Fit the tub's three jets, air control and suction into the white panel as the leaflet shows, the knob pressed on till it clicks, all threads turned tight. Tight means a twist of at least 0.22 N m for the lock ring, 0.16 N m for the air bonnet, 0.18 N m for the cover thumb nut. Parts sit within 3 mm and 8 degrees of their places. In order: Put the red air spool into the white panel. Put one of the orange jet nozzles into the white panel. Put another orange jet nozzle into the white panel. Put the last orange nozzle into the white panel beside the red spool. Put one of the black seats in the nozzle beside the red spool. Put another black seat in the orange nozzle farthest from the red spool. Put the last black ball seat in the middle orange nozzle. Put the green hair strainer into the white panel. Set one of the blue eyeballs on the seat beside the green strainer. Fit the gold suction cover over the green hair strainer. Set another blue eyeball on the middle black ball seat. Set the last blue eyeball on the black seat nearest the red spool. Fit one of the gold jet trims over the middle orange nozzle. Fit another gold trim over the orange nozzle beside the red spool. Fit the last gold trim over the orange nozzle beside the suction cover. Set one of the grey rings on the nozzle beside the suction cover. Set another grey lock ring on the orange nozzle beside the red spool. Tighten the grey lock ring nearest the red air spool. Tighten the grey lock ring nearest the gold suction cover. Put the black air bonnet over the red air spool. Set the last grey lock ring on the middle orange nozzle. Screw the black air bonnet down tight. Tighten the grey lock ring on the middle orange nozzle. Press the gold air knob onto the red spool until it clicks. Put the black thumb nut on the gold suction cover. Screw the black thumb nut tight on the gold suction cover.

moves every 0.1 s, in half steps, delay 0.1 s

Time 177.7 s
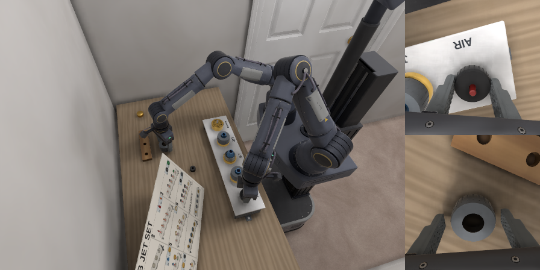C552 R457748423500600500432500574073e519656457 L544730352500600500491500400045e573626409

R502502502500500502460 L502502500502500500490
R502500502500500500460
R502500500500500500490
R502500498500500500490
R502500500500500500490
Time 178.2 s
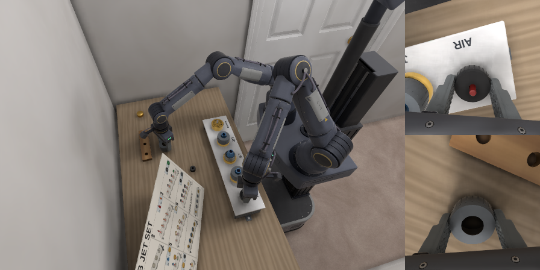C552 R457748423500600500432500574055e519656457 L544730352500600500491500400045e572626409

hold
hold
hold
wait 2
R507480497
R518458493
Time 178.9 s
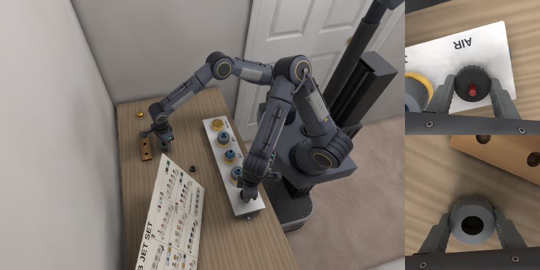C552 R457748423501600500432500574055e519656457 L544730352500600500491500400045e572626409

R546444485
R576448477
R594450470
R599456467500496500500
R585466473500476500500
